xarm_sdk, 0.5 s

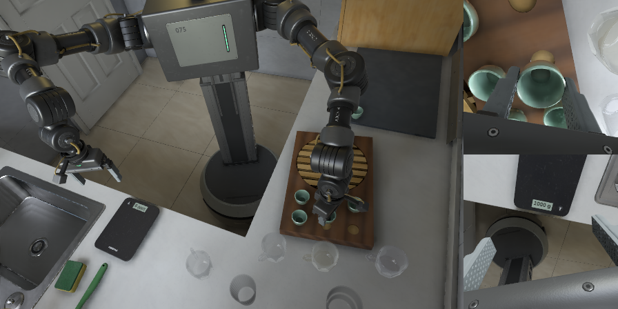R 550 -344 296, 0 0 -100, 0 -100 0, 110. L 640 338 106, -1 0 -100, 70 -71 0, 47. Base. Camera 1072 175 1010, -62 -12 -78, 1 99 -16
right.set_servo_cartesian([550.5, -344.2, 296.2, -180.0, 0.0, 0.0])
right.set_gripper_position(850)
left.set_servo_cartesian([639.8, 338.0, 105.7, -179.9, 0.4, 44.7])
left.set_gripper_position(365)
base.move(0.0, 0.0, 0.0)

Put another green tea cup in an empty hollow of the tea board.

right.set_servo_cartesian([549.8, -343.2, 296.9, -180.0, 0.0, 0.0])
left.set_servo_cartesian([642.8, 337.2, 67.1, -180.1, 0.0, 44.7])
left.set_gripper_position(349)
